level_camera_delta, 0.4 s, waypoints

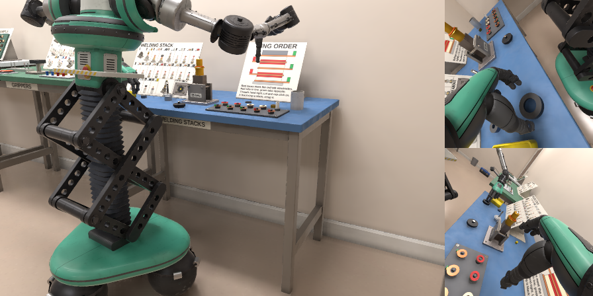R 98 69 1505, -34 90 26, -72 -43 55, 96, tips 15 -12 123, 21 106 124, 4 106 125, -13 107 122, -28 104 102. L -453 246 1714, 0 100 0, -89 0 46, 76, tips 15 -1 125, 24 -92 126, 6 -92 126, -10 -40 66, -22 -39 59. Base. Camera 1049, 0 30 95, 100 1 0

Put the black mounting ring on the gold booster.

R500500500t500500500i500500500m500500500r500500500 L500535501500500500490t500496500i500505500m500507500r500500500l500500500 B500500500
